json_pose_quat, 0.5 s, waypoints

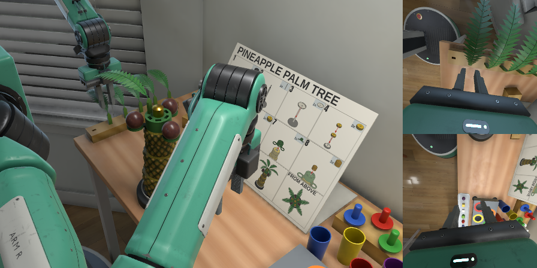R 328 -522 241, 0 0 -100, 98 17 0, 51. L 408 65 108, 0 -7 -100, 100 -6 0, 21. Camera -1 -835 727, 52 60 -61, 76 -65 0
{"right": {"position": [0.328, -0.522, 0.241], "rotation": [0.001, -0.642, -0.766, 0.000], "gripper": 0.051}, "left": {"position": [0.408, 0.065, 0.108], "rotation": [0.025, 0.727, 0.686, -0.026], "gripper": 0.021}}

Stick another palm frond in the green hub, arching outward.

{"right": {"position": [0.328, -0.522, 0.242], "rotation": [0.000, -0.642, -0.766, 0.000]}, "left": {"position": [0.408, 0.066, 0.068], "rotation": [0.025, 0.727, 0.686, -0.025]}}
